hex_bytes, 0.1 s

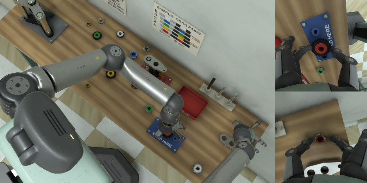R 507 1430 313, 36 88 30, 65 0 -76, 46, tips 0 -33 145, 23 103 129, 0 31 147, -23 103 129. L 138 1391 300, 5 99 -9, -87 0 -50, 48, tips 0 33 145, 23 -78 145, 0 -32 146, -23 -78 145. Base. Camera 1448, 0 94 34, 100 0 0

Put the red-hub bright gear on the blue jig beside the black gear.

7FF7FC7FF800800800B3D8008008008008008008008008008008008008008008008008008009F880082D8078008008008007B880D800800800800800800
